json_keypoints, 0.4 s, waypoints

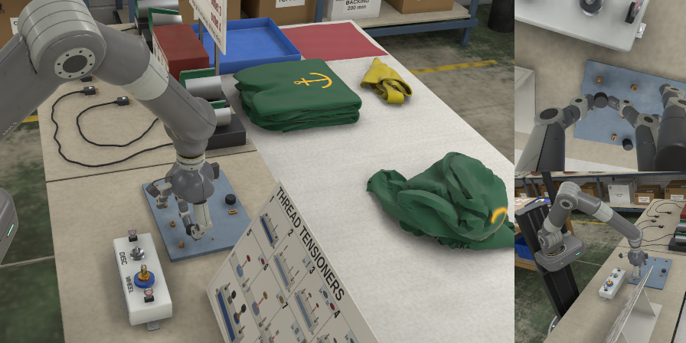R 490 279 929, 0 0 -100, -53 85 0, 19, tips 0 -21 175, 30 106 171, 0 21 177, -30 106 171. Base. Camera 604 -798 1872, 2 81 -59, 100 1 5
{"arm": {"points": [489.2, 279.2, 1048.6, 500.0, 262.8, 928.7, 479.4, 295.7, 928.6], "thumb": [0.0, -21.2, 175.2], "index": [30.3, 106.4, 170.5], "middle": [0.0, 20.9, 177.5], "ring": [-30.3, 106.2, 170.5]}, "base": [0.0, 0.0, 0.000]}

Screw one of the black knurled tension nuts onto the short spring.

{"arm": {"points": [423.0, 225.0, 1085.2, 431.7, 216.5, 965.2, 414.3, 233.0, 965.2], "thumb": [0.0, 1.6, 165.3], "index": [30.3, 99.3, 174.9], "middle": [0.0, -14.3, 159.9], "ring": [-30.3, 99.2, 174.9]}, "base": [0.4, 0.0, 0.000]}
